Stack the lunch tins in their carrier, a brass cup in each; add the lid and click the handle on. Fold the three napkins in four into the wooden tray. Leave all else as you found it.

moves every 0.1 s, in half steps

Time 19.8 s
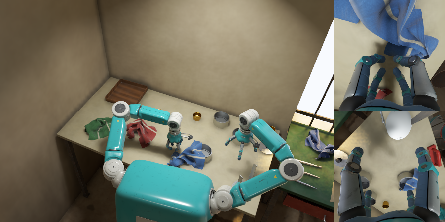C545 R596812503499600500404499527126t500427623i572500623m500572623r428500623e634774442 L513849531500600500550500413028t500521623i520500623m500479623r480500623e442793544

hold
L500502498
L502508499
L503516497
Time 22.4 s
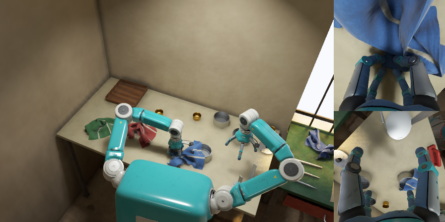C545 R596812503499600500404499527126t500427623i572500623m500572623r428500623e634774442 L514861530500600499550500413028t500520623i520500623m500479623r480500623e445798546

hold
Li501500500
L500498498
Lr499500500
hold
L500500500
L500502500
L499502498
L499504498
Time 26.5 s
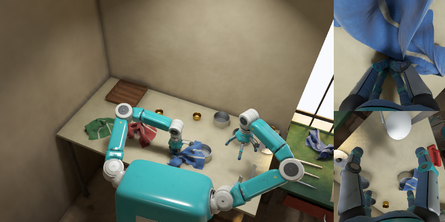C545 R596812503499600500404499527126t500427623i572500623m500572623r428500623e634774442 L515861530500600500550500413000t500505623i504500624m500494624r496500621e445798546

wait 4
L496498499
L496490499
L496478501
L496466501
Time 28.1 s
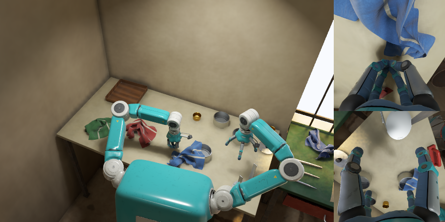C545 R596812503499600500404499527126t500427623i572500623m500572623r428500623e634774442 L512848532500600500549500413000t500507622i505500624m500494624r495500622e441792544

Lt500498498i496500497m500505496r501500499
Lr501500499
Lt500498498i499500498m500506497r498500500
Lt500507502i508500502m500496501r492500502
Lt500526506i542500508m500472506r458500509
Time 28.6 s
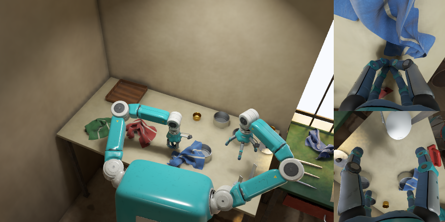C545 R596812503499600500404499527126t500427623i572500623m500572623r428500623e634774442 L512848532500600500549500413008t500512624i511500625m500491624r488500623e441792544

Lt500549505i572500497m500452505r429500498
Lt500552500i577500482m500442499r424500484
Lt500537496i551500480r450500481
Lt500522494i526500484m500474493
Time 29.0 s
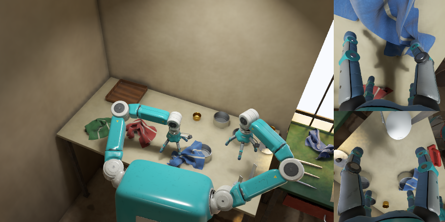C545 R596812503499600500404499527126t500427623i572500623m500572623r428500623e634774442 L512848532500600500549500413119t500567626i587500616m500434626r413500616e441792544

Lt500511496r491500493
Li507500494r492500494
Lt500497499m500502499
L500496498500504500500t500487500m500512500
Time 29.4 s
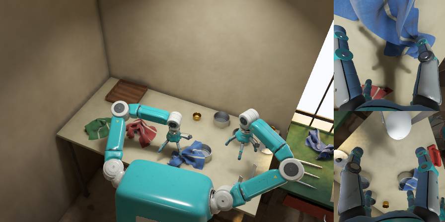C545 R596812503499600500404499527126t500427623i572500623m500572623r428500623e634774442 L512848532500600500549500413126t500571623i596500609m500429624r405500609e441792544

L500496498500508500500
L499498498500510500500t500489500m500509499
L499498496500514500500t500493500m500510499
L499496496500516500500t500494500m500510500
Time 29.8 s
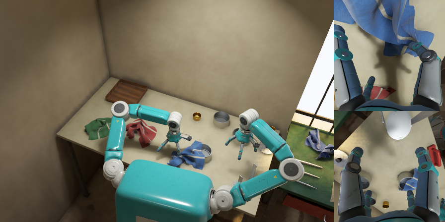C545 R596812503499600500404499527126t500427623i572500623m500572623r428500623e634774442 L512848531500600499540500409101t500557623i596500608m500443623r404500608e441793545

L499496496502516500500t500495500m500511500
L499498496502516499500t500495500m500512500
L499498496500518498500t500494500m500511500
L499496496500518500500t500493500m500512500
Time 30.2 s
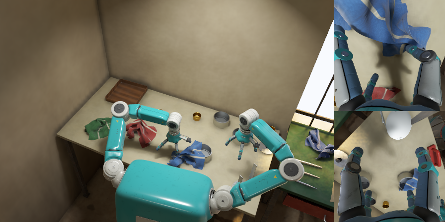C545 R596812503499600500404499527126t500427623i572500623m500572623r428500623e634774442 L512848531500600500528500404081t500550623i596500608m500456623r404500608e441794545

L499496496500518500500t500492500m500512500
L499498496500518500500t500492500m500512500
L497498495500516500500t500493500m500512500
L497496495500516500500t500489500m500506500
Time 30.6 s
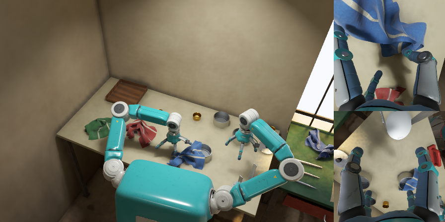C545 R596812503499600500404499527126t500427623i572500623m500572623r428500623e634774442 L512848530500600500516500401058t500541623i596500608m500470624r404500608e441794545

L499496496500518500500t500488500m500506500
L499498496500518500500t500488500e500494498
L499498496500518500500t500496499m500508498r501500501
L499496496500516500500t500486494i496500503m500522490r504500503
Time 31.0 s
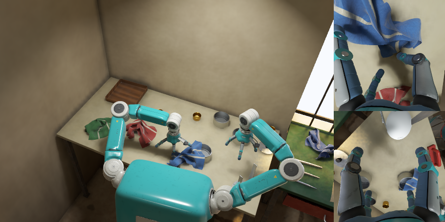C545 R596812503499600500404499527126t500427623i572500623m500572623r428500623e634774442 L511847529500600500502500400040t500529623i596500609m500476623r404500609e441794545

L499496496500516500500t500496499i500500501m500505499r500500501
L499496496500518500500t500489497i497500502m500511495r503500502
L499498496500518500500t500503503i502500498m500488505r498500498
L499498496500516500500
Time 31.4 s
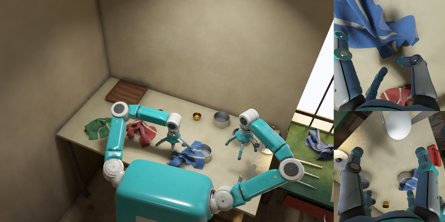C545 R596812503499600500404499527126t500427623i572500623m500572623r428500623e634774442 L511847529500600500491500400022t500520621i594500610m500485619r406500610e441795545

L499496496500516500500m500489504
L499496496500516500500
L499498496500514500500
L499498496500510500500
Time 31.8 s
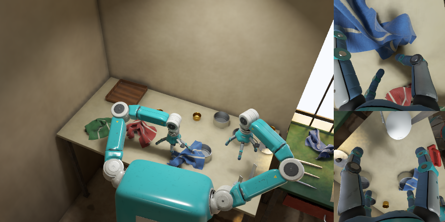C545 R596812503499600500404499527126t500427623i572500623m500572623r428500623e634774442 L511847528500600500478500402037t500525623i596500609m500475623r404500608e441795545

L499496498500506500500
hold
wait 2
L500500498
L500504498
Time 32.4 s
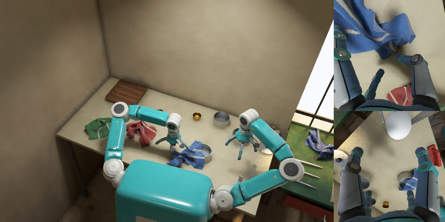C545 R596812503499600500404499527126t500427623i572500623m500572623r428500623e634774442 L511847528500600500476500403037t500525623i596500608m500475623r404500608e441795545

L501508496
L503510497
L503510497
L502508499
